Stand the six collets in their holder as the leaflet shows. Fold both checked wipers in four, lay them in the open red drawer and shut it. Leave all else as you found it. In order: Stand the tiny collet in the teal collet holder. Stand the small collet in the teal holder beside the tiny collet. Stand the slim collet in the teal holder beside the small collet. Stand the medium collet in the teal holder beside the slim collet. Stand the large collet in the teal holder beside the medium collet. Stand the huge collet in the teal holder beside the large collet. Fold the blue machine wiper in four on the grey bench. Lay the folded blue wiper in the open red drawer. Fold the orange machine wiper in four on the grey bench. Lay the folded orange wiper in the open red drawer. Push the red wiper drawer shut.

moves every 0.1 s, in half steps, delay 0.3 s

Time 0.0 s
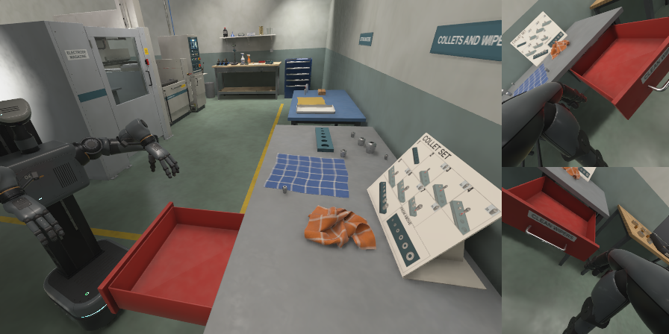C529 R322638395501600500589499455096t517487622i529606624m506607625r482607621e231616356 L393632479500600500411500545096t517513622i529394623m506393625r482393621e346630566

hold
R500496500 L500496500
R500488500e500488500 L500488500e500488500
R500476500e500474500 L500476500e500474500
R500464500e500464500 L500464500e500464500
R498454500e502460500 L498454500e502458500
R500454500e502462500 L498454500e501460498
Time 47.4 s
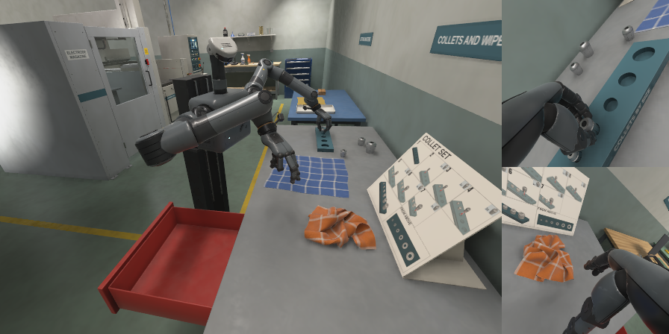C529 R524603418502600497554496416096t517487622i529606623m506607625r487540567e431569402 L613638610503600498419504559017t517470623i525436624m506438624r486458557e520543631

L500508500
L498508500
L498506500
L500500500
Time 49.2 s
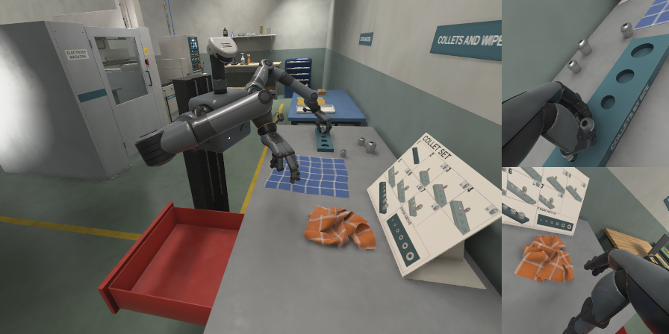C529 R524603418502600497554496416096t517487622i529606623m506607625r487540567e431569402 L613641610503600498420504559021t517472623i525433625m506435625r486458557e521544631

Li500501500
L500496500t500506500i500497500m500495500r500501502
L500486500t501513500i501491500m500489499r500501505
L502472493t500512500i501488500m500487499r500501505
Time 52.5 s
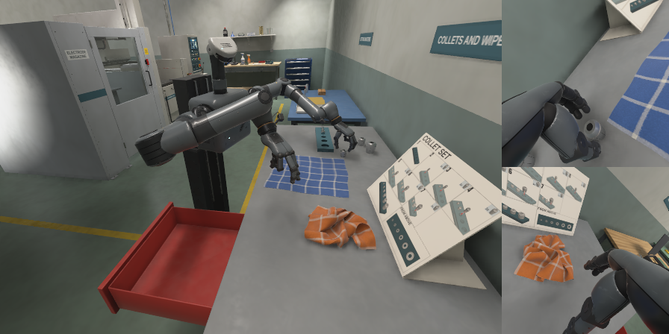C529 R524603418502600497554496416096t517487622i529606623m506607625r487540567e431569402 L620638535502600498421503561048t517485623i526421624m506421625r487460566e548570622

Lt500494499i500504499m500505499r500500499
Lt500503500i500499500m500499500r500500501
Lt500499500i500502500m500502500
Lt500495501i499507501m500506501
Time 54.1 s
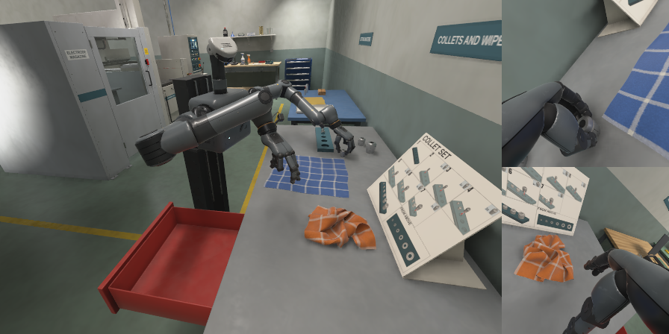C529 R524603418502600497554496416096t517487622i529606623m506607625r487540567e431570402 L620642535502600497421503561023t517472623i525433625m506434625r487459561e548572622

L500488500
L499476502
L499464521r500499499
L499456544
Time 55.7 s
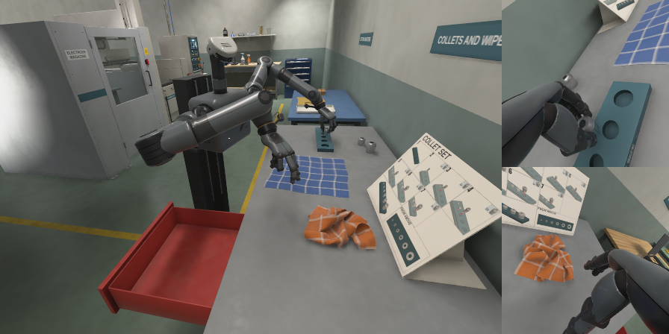C529 R524603418502600497554496416096t517487622i529606623m506607625r487540567e431569402 L610630588504600497434504575023t517472623i525433625m506434624r486458557e520541630

L501510512
hold
hold
hold
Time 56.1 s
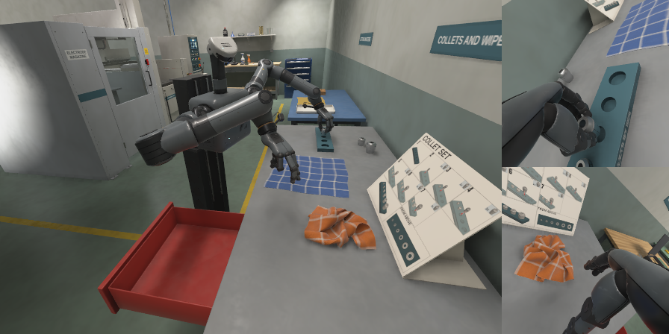C529 R525603418502600497554496416096t517487622i529606623m506607625r487540567e431569402 L610633596503600498440504580023t517472623i525433625m506434624r486458557e521543631

L500500500
L500502502
L500504502
L500506500
L500508498
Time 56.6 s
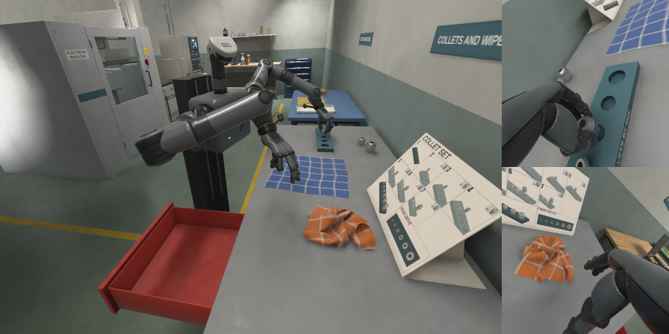C529 R524603418502600497554496416096t517487622i529606623m506607625r487540567e431569402 L610633596503600498440503580023t517472623i525433625m506434624r486458557e521543631

L500510498
L500510498
L500508500
L500508500
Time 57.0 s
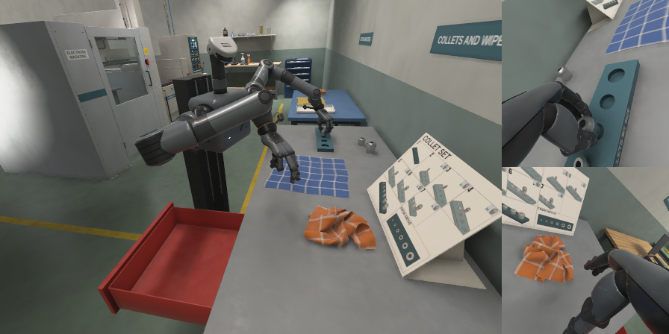C529 R524603418502600497554496416096t517487622i529606623m506607625r487540567e431569402 L610635596503600498440503580023t517472623i525433625m506434624r486458557e522544631

L500508500
L500510500
L500510500
L500510500
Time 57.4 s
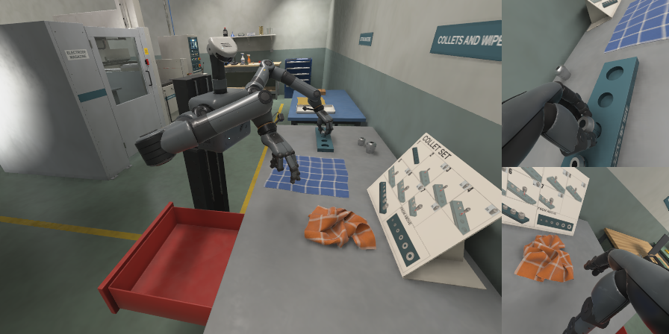C529 R524603418502600497554496416096t517487622i529606623m506607625r487540567e431569402 L610638596503600498440503580023t517472623i525433625m506434624r486458557e523545631

L498508500
L498506500
L500506500
L500506500
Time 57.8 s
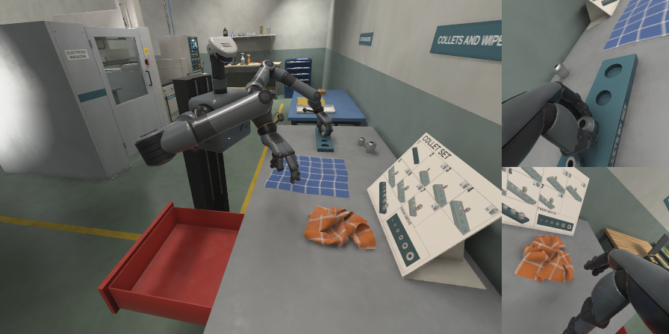C529 R524603418502600497554496416096t517487622i529606623m506607625r487540567e431569402 L610640596503600498440503580023t517472623i525433625m506434624r486458557e524545631

L500498500
hold
hold
hold
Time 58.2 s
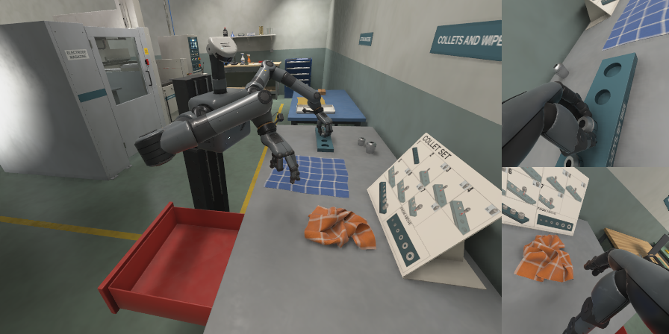C529 R524603418502600497554496416096t517487622i529606623m506607625r487540567e431569402 L610640596503600498440504580023t517472623i525433625m506434624r486458557e524545630

hold
hold
L500500500t501487497i499507498m500506498
Lt500498500i500501500m500501500
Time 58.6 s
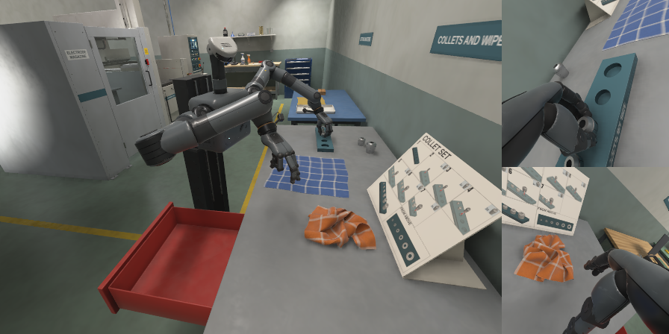C529 R524603418502600497554496416096t517487622i529606623m506607625r487540567e431569402 L610640596503600498440503580023t517472623i525433625m506434624r486458557e524545630

Lt500501500i500499500m500499500
Lt500501500i500498500m500499500
Lt500501500i500498500m500498500
Lt500502500i500498500m500498500
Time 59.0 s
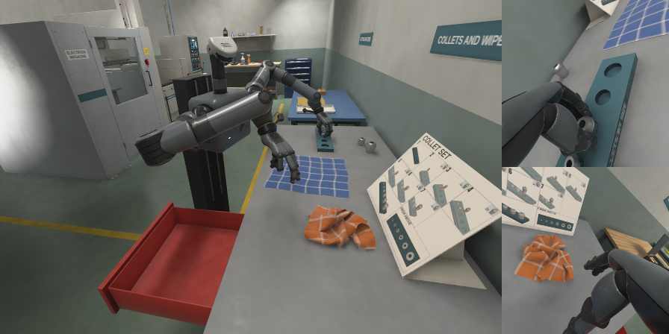C529 R524603418502600497554496416096t517487622i529606623m506607625r487540567e431569402 L610640596503600498440503580025t517474624i525432625m506433625r486458557e524545630

Lt500505500i500496500m500495500r500501503
Lr500501505
Lr500501505
Lr500501505
L500496500t500503500i500498500m500497500r500501505
L500488500t500508500i501492500m500492500
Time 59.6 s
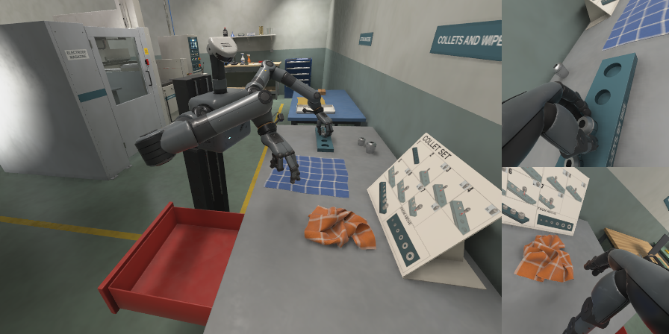C529 R524603418502600497554496416096t517487622i529606623m506607625r487540567e431569402 L610640596503600498440503580035t517479624i526427625m506427625r487459560e524545630

L502474500t500512500i501489500m500489500
L507456496500498500500
L523450486500492502500
L554460468500482500500
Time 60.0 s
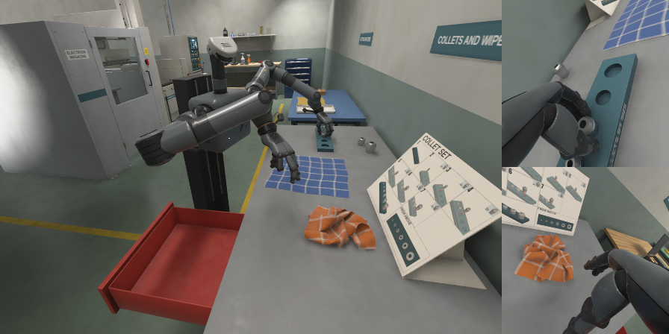C529 R524603418502600497554496416096t517487622i529606623m506607625r487540567e431569402 L610639596503600498440503580043t517483624i526424625m506423625r487460566e524545631

L579478453498474500500m500499500
L590490448498472500500
L594498447500470500500
L594502449500470498500
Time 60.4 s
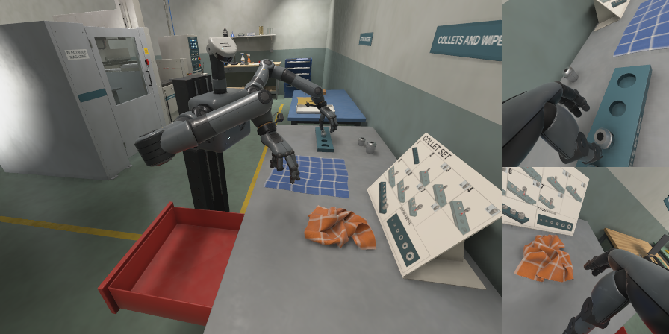C529 R524603418502600497554496416096t517487622i529606623m506607625r487540567e431569402 L616630593502600498435503576060t517492624i527415625m506415625r487460566e524544630

L594504449500472498500
L592504450500472498500
L589504453501474498500
L575504460501478498500
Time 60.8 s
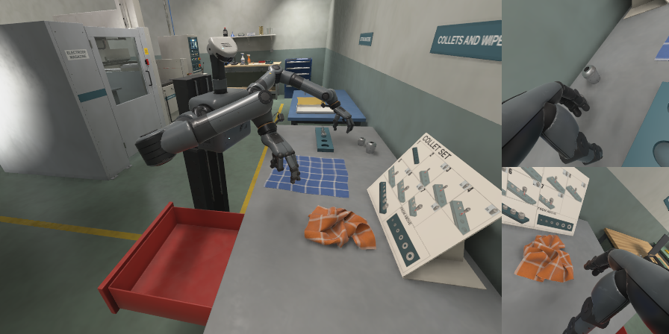C529 R524603418502600497554496416096t517487622i529606623m506607625r487540567e431569402 L636629582502600498420502560061t516492624i527415625m506415625r487460566e537553627

L556502469501482498500
L536500480500488498500
L522500488500494498500
hold
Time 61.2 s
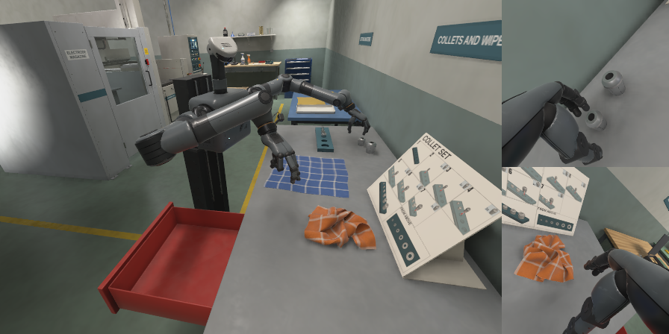C529 R525603418502600497554496416096t517487622i529606623m506607625r487540567e431569402 L656630572502600498410502543061t516492624i527415625m506415625r487460566e553566617

hold
hold
L500506500
L500514500
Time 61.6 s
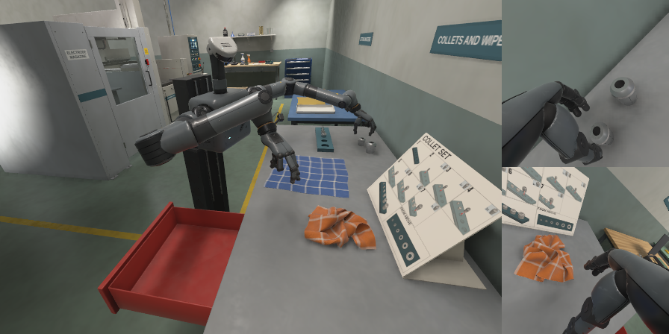C529 R524603418502600497554496416096t517487622i529606623m506607625r487540567e431569402 L660630570502600498408503539061t516492624i527415625m506415625r487460566e555568615

L500524500500500498500
L498534500t500498500i500501500m500503500
L498540499t500495500i500504500m500505500e505506495
L498538499m500505500
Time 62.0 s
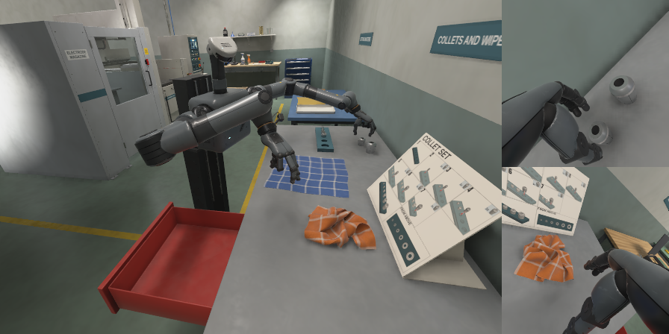C529 R524603418502600497554496416096t517487622i529606623m506607625r487540567e431569402 L660632570503600498408503539061t516492624i527415625m506415625r487460566e555569615

L500526498501500498500t500496500i500504500
L498518500t501493499m500504499
L498508500t500499500m500501500
hold
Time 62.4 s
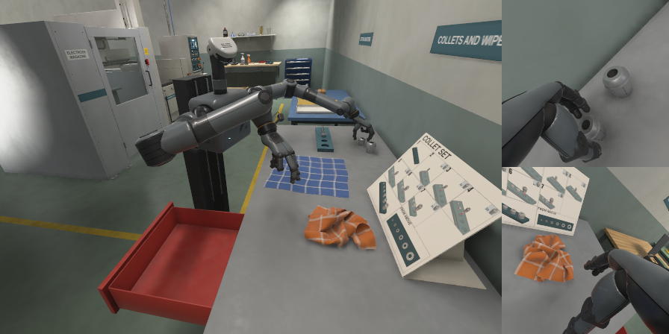C529 R524603418502600497554496416096t517487622i529606623m506607625r487540567e431570402 L660640570503600498408504539053t517488624i527419625m506419625r487460566e556570614

Lt500502500
Lt500498500i500503500m500503500
Lt500491500i499509500m500509500
Lt500488500i499513500m500512500
Lt500489500i499509500m500511500
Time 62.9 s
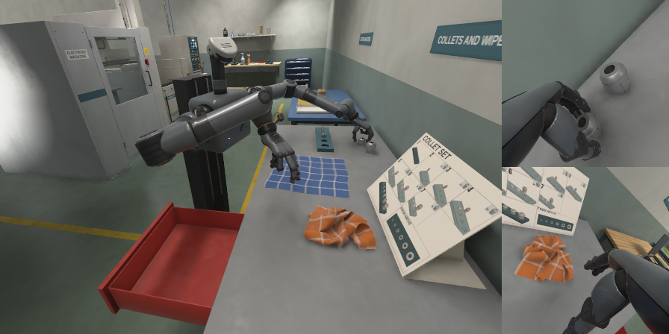C529 R524603418502600497554496416096t517487622i529606623m506607625r487540567e431570402 L659641570504600499408504539049t517486624i527420625m506421625r487460566e556571614

Lt500500499i500502499m500501499
Lt501488497i500507498m500505497r500500499
Lt502476493i499512496m500510495r500500497
Lt503470491i499515496m500513495
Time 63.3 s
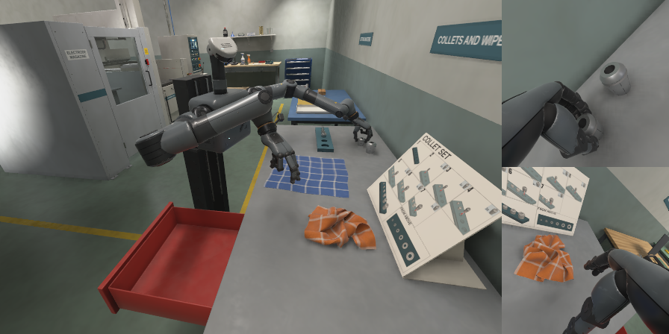C529 R524603418502600497554496416096t517487622i529606623m506607625r487540567e431570402 L659641570504600499408504539033t517479624i526430625m506430626r487460566e556571614

Lr500500497
Lt504470490i499517495m500515495r500500497
Lr500500497
Lr500500497
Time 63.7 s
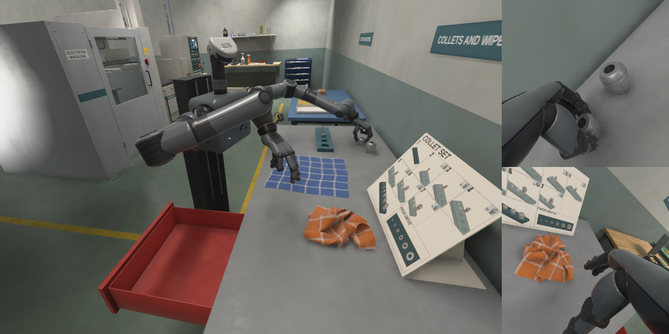C529 R524603418502600497554496416096t517487622i529606623m506607625r487540567e431570402 L659642570504600499408504539030t516477623i526430625m506431624r487460563e556571614

hold
Lr500499497
hold
L500496500
Lr500499499
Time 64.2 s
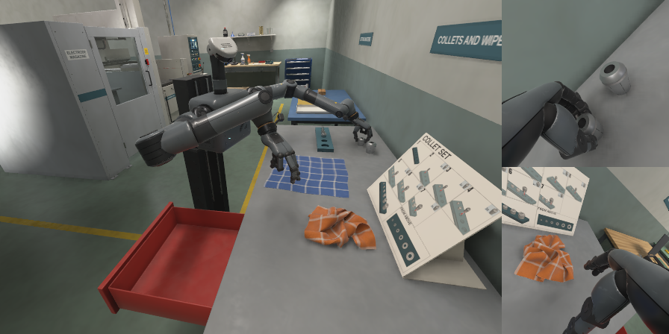C529 R524603418502600497554496416096t517487622i529606623m506607625r487540567e431570402 L659641570504600499408504539029t516477623i526431625m506431624r487460559e556571614

hold
hold
L500486498
L496476499
L482466502500506500500
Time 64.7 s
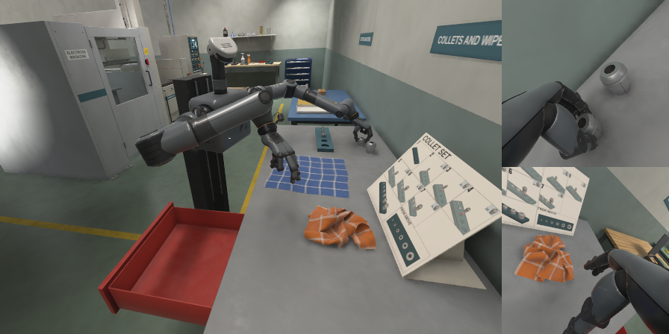C529 R525603418502600497554496416096t517487622i529606623m506607625r487540567e431570402 L660641570504600499408504539029t516477623i526431625m506431624r487458557e556571614

L461458508500514500500
L435462512500524500500
L414470518500532502500
L404478520500536502500
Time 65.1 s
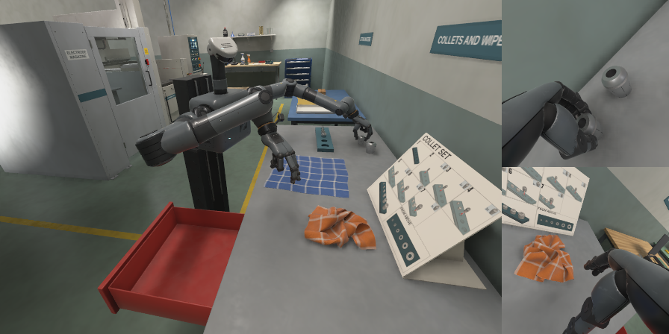C529 R525603418502600497554496416096t517487622i529606623m506607625r487540567e431570402 L658637570504600499409504541029t516477623i526431625m506431624r487458557e554569616

L402484519499536502500
L404490518499536502500
L406494520500538502500
L408500521500538502500
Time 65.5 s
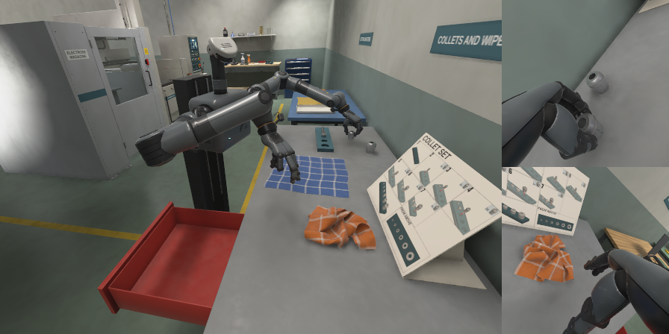C529 R524603418502600497554496416096t517487622i529606623m506607625r487540567e431570402 L642631573504600499420504559029t516477623i526431625m506431624r487458557e543558624

L412504520500536502500
L424508517499532502500
L439510513499526502500
L461510508499518502500
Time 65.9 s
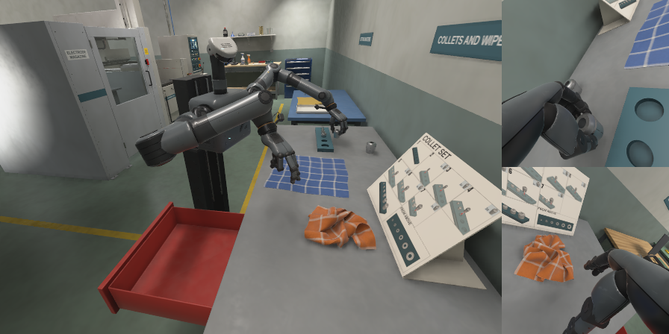C529 R524603418502600497554496416096t517487622i529606623m506607625r487540567e431570402 L622630577504600498438504579029t516477623i526431625m506431624r487458557e531548628

L475506506500512502500
L489502505
Lt505470490r500499500
hold
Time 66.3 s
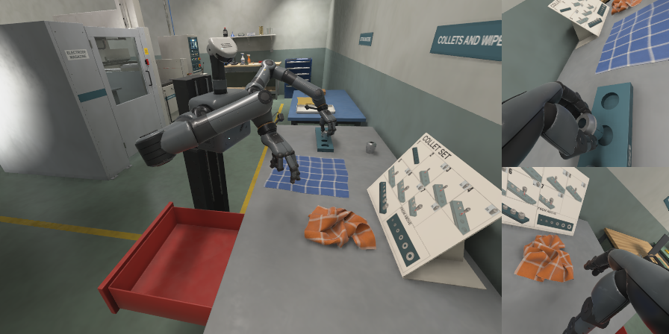C529 R524603418502600497554496416096t517487622i529606623m506607625r487540567e431570402 L609632580503600497454504589029t516477623i526431625m506431624r487458557e525544629

hold
hold
hold
L498500500
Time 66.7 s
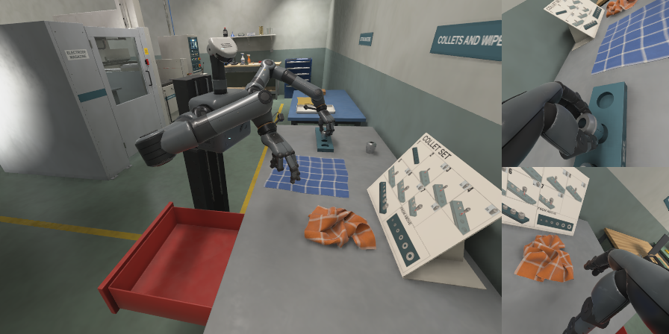C529 R524603418502600497554496416096t517487622i529606623m506607625r487540567e431570402 L607633580502600497457504590029t517477623i526431625m506431624r486457557e525544629

hold
hold
hold
L500500500
L500502498
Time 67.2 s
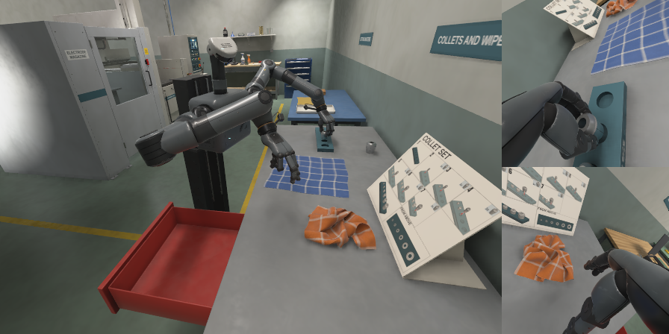C529 R524603418502600497554496416096t517487622i529606623m506607625r487540567e431570402 L607633580502600497456504590029t517477623i526431625m506431624r486457557e525544629

L500504498
L501506498
L502508500
L500508500
L500508500
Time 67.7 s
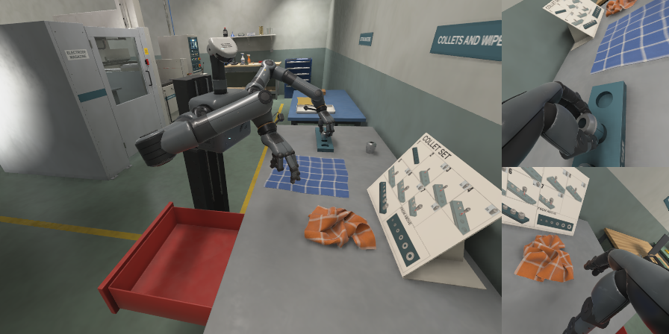C529 R524603418502600497554496416096t517487622i529606623m506607625r487540567e431570402 L607634580502600497457504590029t517477623i526431625m506431624r486457557e525544629

L500508500
L500508500
L500508498
L500508498
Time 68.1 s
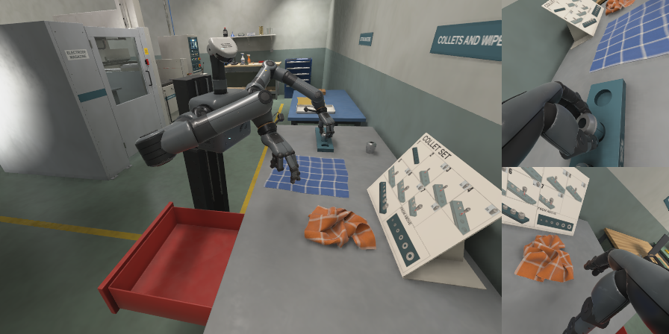C529 R524603418502600497554496416096t517487622i529606623m506607625r487540567e431570402 L608636580502600497456504590029t517477623i526431625m506431624r486457557e527545629

L498508500
L498508500
L500506500
L500506500
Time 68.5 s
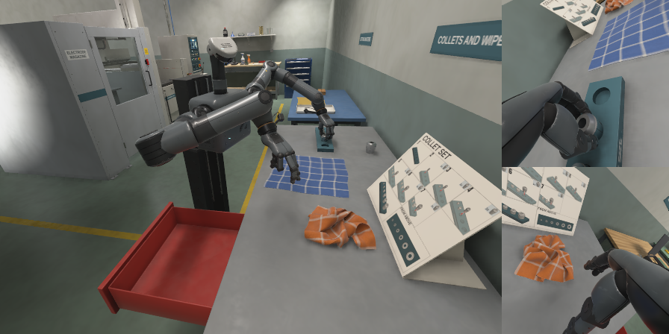C529 R524603418502600497554496416096t517487622i529606623m506607625r487540567e431570402 L608638580502600497456504590029t517477623i526431625m506431624r486457557e527546629

L500506500
L500498500
hold
hold
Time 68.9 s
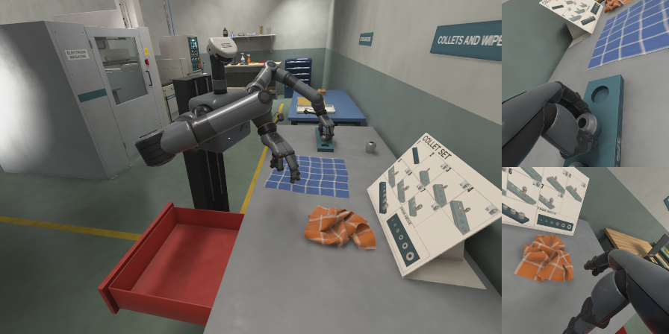C529 R524603418502600497554496416096t517487622i529606623m506607625r487540567e431570402 L608640580503600497456504590029t517477623i526431625m506431624r486457557e528546629

hold
hold
hold
L500500500t503475493i499514497m500511497
Lt501490498i500505499m500504499
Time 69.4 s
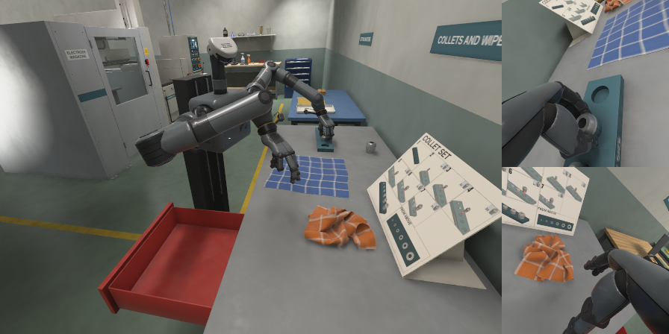C529 R524603418502600497554496416096t517487622i529606623m506607625r487540567e431570402 L608640580502600497456504590029t517477623i526431625m506431624r486457557e528546629

L498500500t500501500i500499500m500499500
Lt500501500
Lt500501500i500499500m500499500
Lt500502500i500498500m500498500
Lt500505500i500495500m500495500r500500501
Lt500506500i501494500m500493500r500501505
Lt500503500i500497500m500496500r500501505
Lr500501505
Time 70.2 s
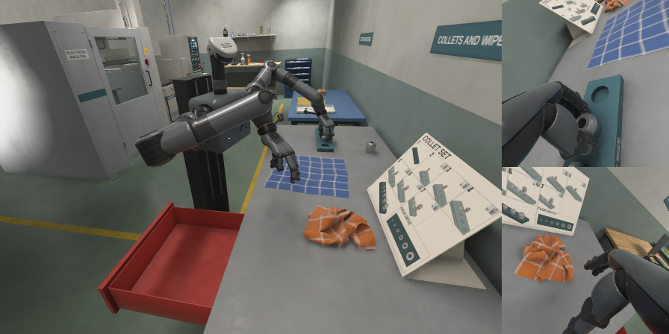C529 R524603418502600497554496416096t517487622i529606623m506607625r487540567e431570402 L607640580502600497456504590036t517480623i526427625m506428625r486457557e528546629

Lt500501500i500499500m500499500r500501505
L500492500t500507500i501493500m500493500r500501504
L500480500t500512500i501488500m500488500r500501503
L503462497t500512500i501488500m500488500
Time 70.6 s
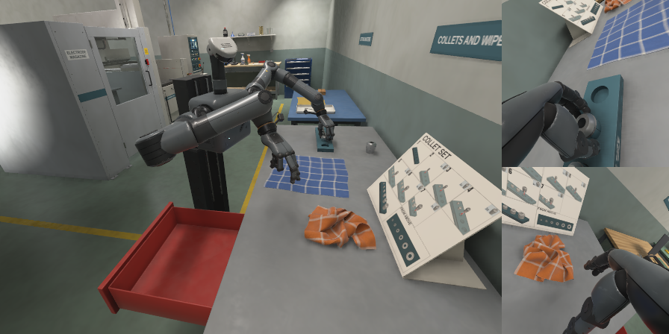C529 R524603418502600497554496416096t517487622i529606623m506607625r487540567e431570402 L607640580502600497456504590045t517484623i526423625m506423625r487458563e528546629

L511448493500496500500t500507500
L535452477500488500500
L562466460500482500500
L579480447498478500500
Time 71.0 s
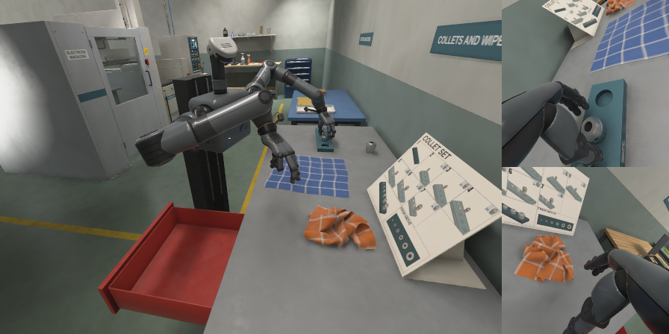C529 R524603418502600497554496416096t517487622i529606623m506607625r487540567e431570402 L608632579502600497455504589071t517497624i528410625m506410625r487460567e526544629

L587488443498474500500
L588494441500474500500
L586496439500474498500
L586498439500472498500
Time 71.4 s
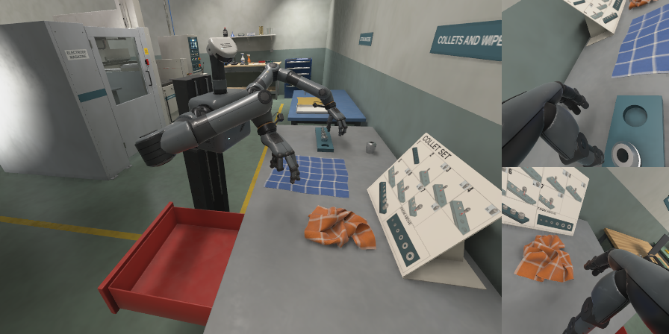C529 R524603418502600497554496416096t517487622i529606623m506607625r487540567e431570402 L621627571502600497444504583072t517497624i528409625m506409625r487460567e532548628

L586502441500472498500
L586502441500472498500
L583502444501472498500
L572500451501474498500e551534440
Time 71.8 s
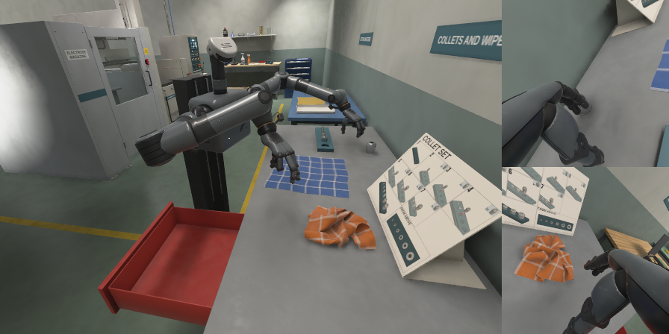C529 R524603418502600497554496416096t517487622i529606623m506607625r487540567e431570402 L642626557502600497427503568072t517497624i528409625m506409625r487460567e549563620

L558498459501480498500e540518445
L540496471501486498500e525514461
L525498483501492498500e514512476
L513500493500496498500e509504485
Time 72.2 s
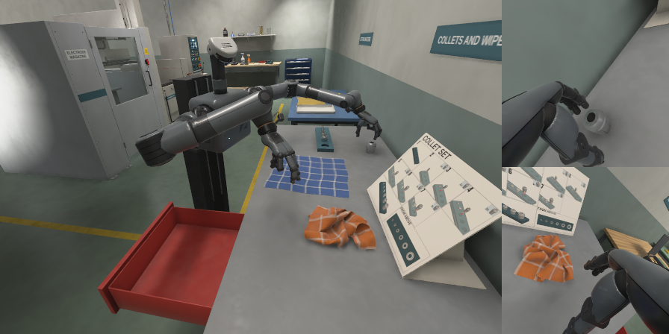C529 R524603418502600497554496416096t517487622i529606623m506607625r487540567e431569402 L658626547502600498416503554072t517497624i528409625m506409625r487460567e560571608

hold
hold
hold
L500506500
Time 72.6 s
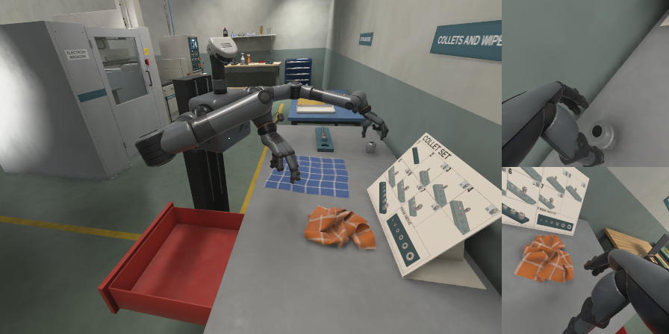C529 R524603418502600497554496416096t517487622i529606623m506607625r487540567e431570402 L662626545503600498414503550072t517497624i528409625m506409625r487460567e563572604

L500516500
L500528500
L498538500t500497500i500501500m500503500
L498544499t500495500i500504500m500505500
L500542498t500495500m500505500
